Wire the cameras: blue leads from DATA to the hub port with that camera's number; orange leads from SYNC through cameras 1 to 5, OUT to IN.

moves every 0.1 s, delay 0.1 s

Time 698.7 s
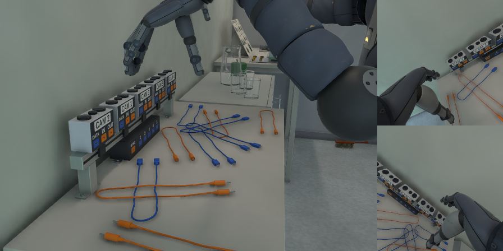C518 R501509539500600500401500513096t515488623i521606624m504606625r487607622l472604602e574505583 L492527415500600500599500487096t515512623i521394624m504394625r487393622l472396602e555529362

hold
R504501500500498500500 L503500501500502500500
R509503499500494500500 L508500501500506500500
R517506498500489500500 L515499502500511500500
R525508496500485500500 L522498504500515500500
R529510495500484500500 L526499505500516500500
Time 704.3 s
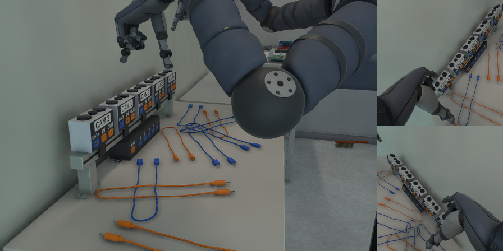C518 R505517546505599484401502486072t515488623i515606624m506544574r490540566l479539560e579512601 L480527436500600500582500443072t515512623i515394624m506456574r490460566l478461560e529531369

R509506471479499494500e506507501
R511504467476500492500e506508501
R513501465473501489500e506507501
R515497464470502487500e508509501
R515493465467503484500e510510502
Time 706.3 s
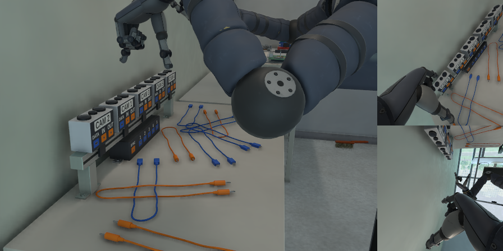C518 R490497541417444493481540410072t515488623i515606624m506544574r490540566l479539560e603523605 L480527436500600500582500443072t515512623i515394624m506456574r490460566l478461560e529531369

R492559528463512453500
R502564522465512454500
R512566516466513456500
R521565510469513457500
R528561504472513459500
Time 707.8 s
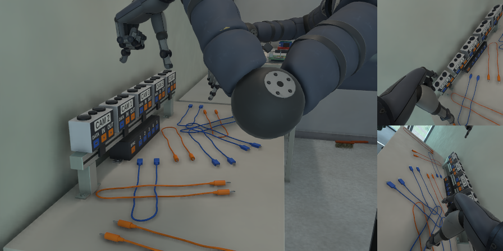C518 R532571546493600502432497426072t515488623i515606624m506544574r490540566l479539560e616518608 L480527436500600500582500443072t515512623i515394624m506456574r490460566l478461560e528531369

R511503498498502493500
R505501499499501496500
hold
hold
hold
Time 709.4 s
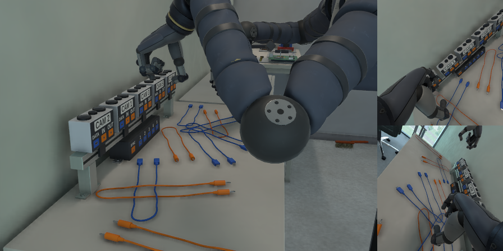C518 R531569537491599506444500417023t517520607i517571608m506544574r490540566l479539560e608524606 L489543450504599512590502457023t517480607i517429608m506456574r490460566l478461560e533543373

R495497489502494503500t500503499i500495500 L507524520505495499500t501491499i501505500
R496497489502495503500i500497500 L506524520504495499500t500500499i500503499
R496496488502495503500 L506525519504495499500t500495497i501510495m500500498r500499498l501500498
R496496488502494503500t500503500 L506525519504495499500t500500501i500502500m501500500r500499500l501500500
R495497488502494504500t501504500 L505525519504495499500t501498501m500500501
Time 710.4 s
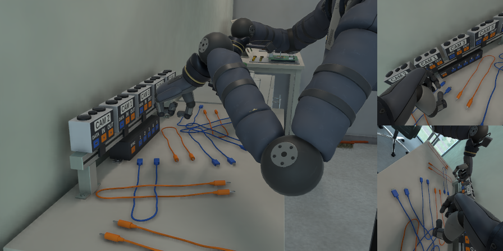C518 R526566525477597509463500407010t517528606i518564607m506544573r490540565l479539559e596532601 L494570471503596528597504474007t518469606i518438607m506457574r490460566l479461560e545561384

R496497489502494504500m500500501 L502528515503495500500
R495497489501494504500 L502530514503496500500
R495497490501494504500 L501530512503497500500
R496497490501494504500 L500529509503497500500
R497498492501495503500 L499524506502497500500
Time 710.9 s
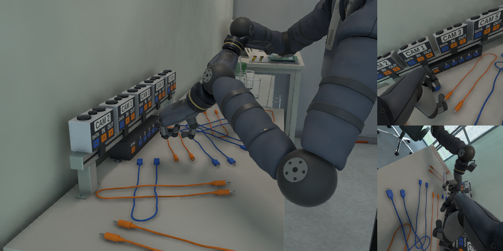C518 R523564519469595509473500404012t517528607i517566608m506544574r490540566l478539560e591534599 L495586478501594533598505482010t518471607i518435607m506457574r490460566l479461560e553568389

R498499495500496502500 L499518504502498500500
R499499498 L499511502
R500499499500499501500 L500505500
hold
hold
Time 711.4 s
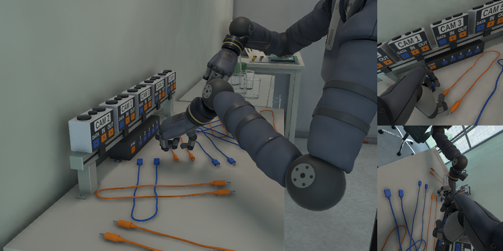C518 R523564517466594508477500403012t517528607i517566608m506544574r490540566l478539560e590535598 L495591479501594535598505483010t518471607i518435607m506457574r490460566l479461560e555570389

L500499500
hold
hold
L500499500
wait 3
L500503500
L500507500
L500512500
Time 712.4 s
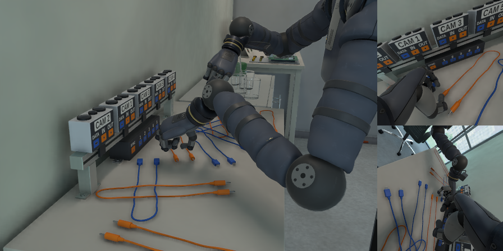C518 R523564517466594508477500403012t517528607i517566608m506544574r490540566l478539560e590535598 L494592479501594535598505483010t518471607i518435607m506457574r490460566l479461560e556570389

L500515500
L500516500
L500515500
L500512499
L500508499
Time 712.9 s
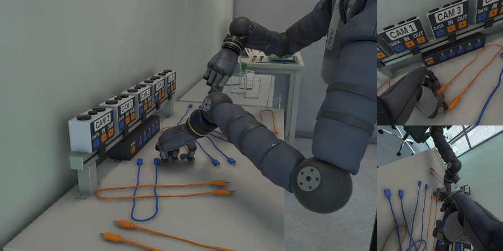C518 R523564518466594508477500403012t517528607i517566608m506544574r490540566l478539560e590535598 L494600479501594535598505483010t518471607i518435607m506457574r490460566l479461560e559571389

hold
hold
L500502500t499496500i500504500
Lt499495500
Li500504500
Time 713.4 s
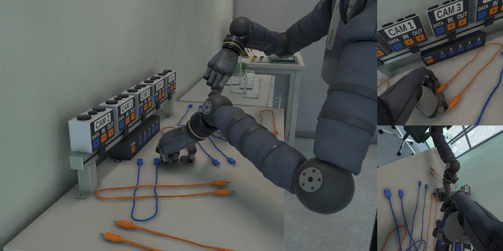C518 R523564517466594508477500403012t517528607i517566608m506544574r490540566l478539560e590535598 L495601479501594535598505483006t518468606i518438607m507457574r490460566l479461560e559571389

Li501504500
Li501505501
Lt500502500i500501500
Lt500499499i500502498m500500498r500499498l500500498
Lt501496498i501504497m500500497r500500497
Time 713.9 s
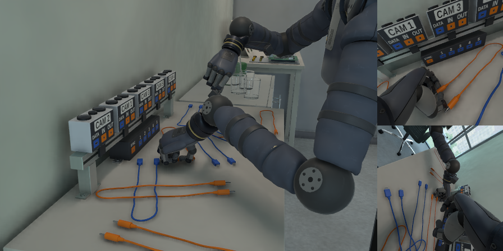C518 R523564517466594508477500403012t517528607i517566608m506544574r490540566l478539560e590535598 L494601479501594535598505483003t518467605i518441608m507457574r490460566l479461559e559571389

Li501505497m500500497r500500497l501500497
Lt500495499m500500497r500500497
Lt500498500i500503499m500500497r500500497l501499497
Li500502500m500500497r500500497
Li500503499m500500497r500500497l500500498
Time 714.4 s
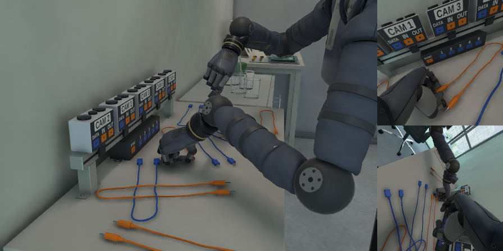C518 R523564517466594508477500403012t517528607i517566608m506544574r490540566l478539560e590535598 L495601479501594535598505483001t518465605i518442607m507456569r490460561l479460555e559571389

Lt500497499i501504498m500500497r500499498l500500498
R499501496501497502500 L500493500500502500500t500496499i501505498m500500497r500499498l500500498
R498503489501493504500 L501482500500505500500m500500497l500499498e489492493
R495505479501488507500 L503469499500511500500t501497499i501504498m500499498r499499498e481485487
R493507469501485510500 L506462498500518500500t501499500i500502499l500499499e475479482
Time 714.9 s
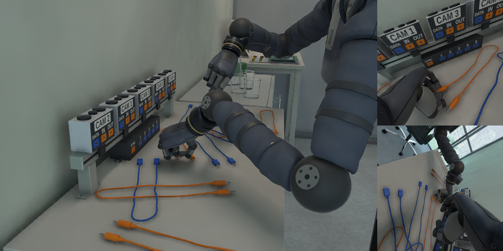C518 R522565513460592505487500401012t517528607i517566608m506544574r490540566l478539560e588537596 L495594479503594534597505475001t517465605i519443608m507456564r490459558l479459552e555568386

R491508463501484511500 L508463498500525500500t501498499m500499501r500499500
R491509462500484511500 L510469498500529500500t501497499i501503498m500500501r500499500
R491509462499484511500 L511477498500532499500t501496498i501504497m500500499
R492509463499484511500 L512483498500534499500t501495498i501505497r500499499
R492508465498484510500 L511490498501533499500
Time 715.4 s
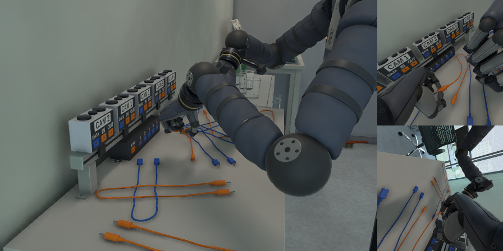C518 R516569492443582491516500401012t517528607i517566608m506544574r490540566l478539560e578545586 L501579478520594527571505430001t518465605i519443607m507455563r490458557l478459552e541554376

R492507467498485510500 L510497499501532499500t501494498i501505498
R494506474498487509500 L508502500501526500500
R496504483498490506500 L505505500501518500500i501506497l500499499
R498501492498494504500 L503504500500510500500t500497499i500505498
L501502500500504500500t500498500i500503499
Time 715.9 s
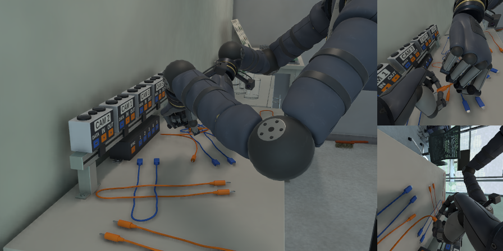C518 R513571480436573475537500407012t517528607i517566608m506544574r490540566l478539560e572547580 L505580477530594517537505407001t518465606i519443608m507455563r490457556l478458551e536549377

Lm500500501r500500501l501501501
Lt501498499m500500502l501501502
Lr500501502
hold
hold
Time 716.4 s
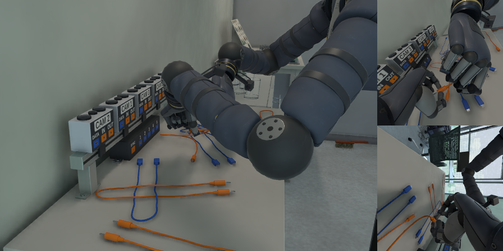C518 R513571480436573475537500407012t517528607i517566608m506544574r490540566l478539560e573548580 L505580477530594517537506407002t518465606i518443608m507455565r490458558l479459553e536550377

hold
L500501500
hold
hold
hold
R499503500500498500500
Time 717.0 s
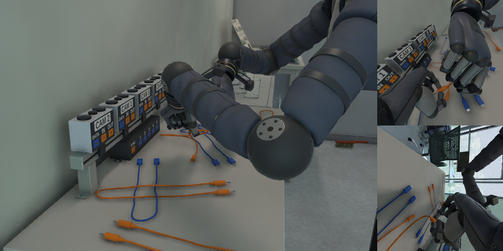C518 R513571480436573475537500407012t517528607i517566608m506544574r490540566l478539560e573548580 L505580477530594517537505407002t518465606i518443608m507455565r490458558l479459553e536550377

R497506500500496500500
R495509499499495500500
R494512499499494501500
R494513499500493501500
R494512500500493501500t500501500
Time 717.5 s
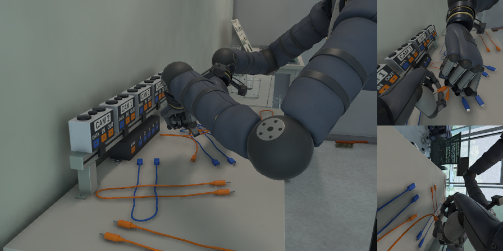C518 R511577479438572468546500411012t517528607i517566608m506544574r490540566l478539560e571547579 L505580477530594517537505407002t518465606i518443608m507455565r490458558l479459553e536550377

R496508500500495501500t501505498i501495498m500500499r500501499l501500499
R497505499499496501500t500502500i500497500m500500499r500501500l501500500
Rt501506498i501494498m500500499r500500499l500500499
R500501500t500499501i500500501m500500501r500500501l500500501
hold
